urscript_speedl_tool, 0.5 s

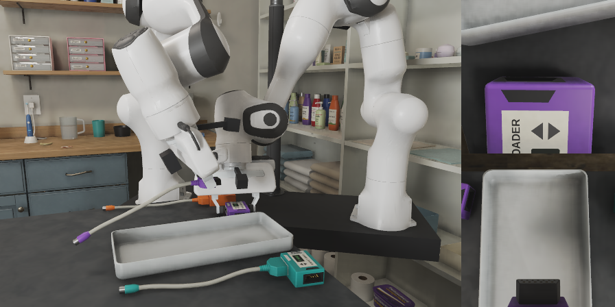R -48 181 688, 42 90 15, 34 0 -94, 35. L 12 306 881, 4 97 -24, -99 0 -16, 66. Camera 322, 0 19 98, 100 0 0

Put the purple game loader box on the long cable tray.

speedl(in_tool([0.000, 0.000, 0.000, 0.00, 0.00, 0.00]), a=5) # right
rq_move(173) # right
speedl(in_tool([0.001, 0.000, 0.000, 0.00, 0.00, 0.00]), a=5) # left
rq_move(128) # left
